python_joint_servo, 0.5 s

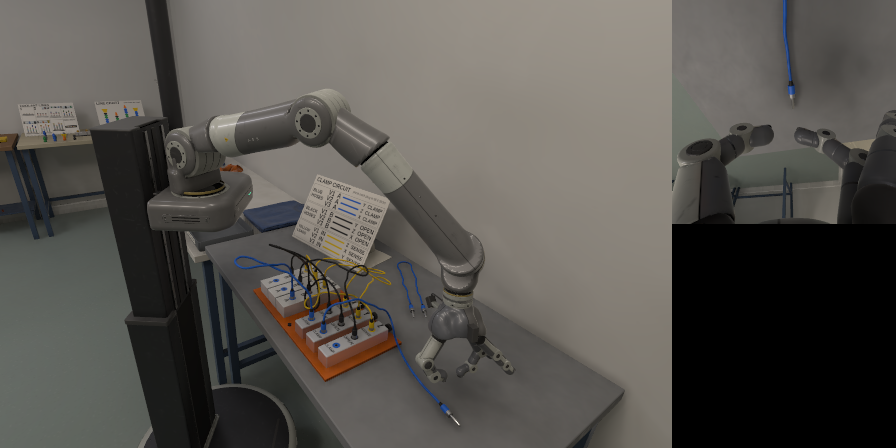R joints 27 67 5 67 -31 49 -44, 694 -327 986, 4 -17 -98, 94 33 -2, 24, tips 0 -25 158, 30 125 157, 0 23 160, -30 125 157. Torso joints 998. Base. Camera 451 -956 1619, -2 91 -41, 100 4 3
arm.servo_j([0.468, 1.167, 0.083, 1.164, -0.550, 0.850, -0.763])
arm.gripper.move(0.024)
arm.move_thumb(0.000, -0.025, 0.158)
arm.move_index(0.030, 0.125, 0.157)
arm.move_middle(0.000, 0.023, 0.160)
arm.move_ring(-0.030, 0.125, 0.157)
torso.move(0.998)
base.move(0.000, 0.000, 0.000)

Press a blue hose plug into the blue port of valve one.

arm.servo_j([0.546, 1.383, 0.212, 0.822, -0.566, 1.121, -1.211])
arm.gripper.move(0.025)
